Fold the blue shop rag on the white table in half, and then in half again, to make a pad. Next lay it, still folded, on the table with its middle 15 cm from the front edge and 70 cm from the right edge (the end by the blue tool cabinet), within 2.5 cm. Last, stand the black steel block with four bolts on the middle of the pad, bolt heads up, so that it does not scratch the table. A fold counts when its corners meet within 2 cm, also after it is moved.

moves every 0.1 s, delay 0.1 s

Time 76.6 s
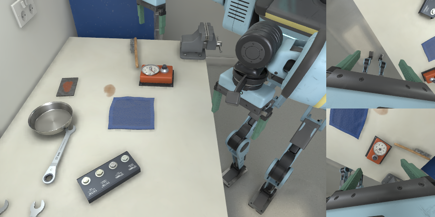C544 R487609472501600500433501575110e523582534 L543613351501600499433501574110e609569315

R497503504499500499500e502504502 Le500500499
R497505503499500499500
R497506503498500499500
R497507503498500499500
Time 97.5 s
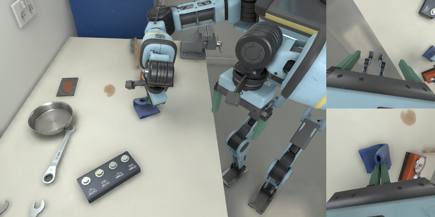C544 R487656417481588543464453581005e496602471 L543613351501600499433501574110e609569315

R502513497500500500500e500499495
R500504499500500500516
hold
hold
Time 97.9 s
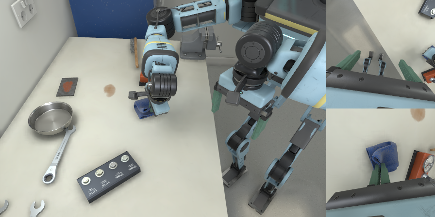C544 R488662415481588544465453581010e496602467 L543613351501600499433501574110e609569315

hold
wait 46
R500498500500500500507
R500489498498500500500e498490502
R499480497495499498507e496480507
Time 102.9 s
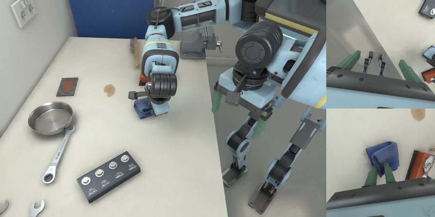C544 R488662415482588544465453581027e496602467 L543613351501600499433501574110e609569315

R495476501489497495500e496474523
R491478507482496492500e498476539
R487484511479496490500
R486491512479496489500
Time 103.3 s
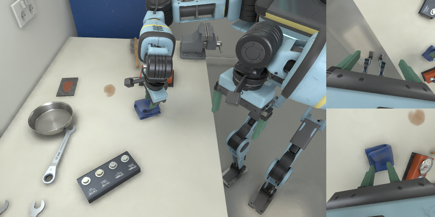C544 R486652415486595528459469586034e495592477 L543613351501600500433501574110e609569315

R488495510483496491500
R492498508488497494503
R496499505494499497500
R498500502498500499500
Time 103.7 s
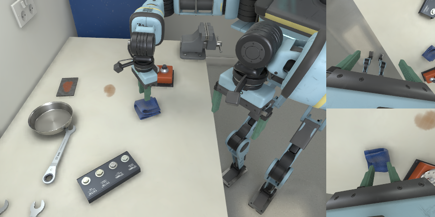C544 R482650419499600502452497588037e497591494 L543613351501600499433501574110e609569315

hold
hold
hold
hold
R508503497506504503529
